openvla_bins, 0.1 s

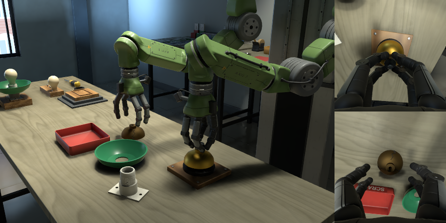R -126 21 1166, 0 94 33, 72 23 -66, 89, tips 19 -53 147, 18 52 147, -18 53 147, -18 -52 147. L 90 91 912, 1 94 34, 72 -24 65, 4, tips 19 10 146, 18 -10 147, -18 -10 147, -18 10 147. Base. Camera 480, 0 -94 -33

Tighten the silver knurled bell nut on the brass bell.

128 128 128 128 128 128 180 128 128 128 128 128 128 128 128 128 128 128 128 128 128 128 128 138 132 0 128 127 128 128 129 128 128 128 128 128 127 128 128 128 128
